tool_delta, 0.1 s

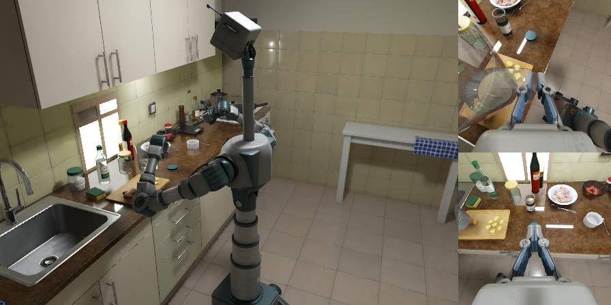R -205 695 2048, -80 53 29, 34 0 94, 0. L -347 781 1777, -1 66 75, 100 5 -4, 8. Base. Camera 1892, 0 40 92, 100 0 0

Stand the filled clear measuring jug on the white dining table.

R499504499500500500501 L502503501501500502492 B502473480
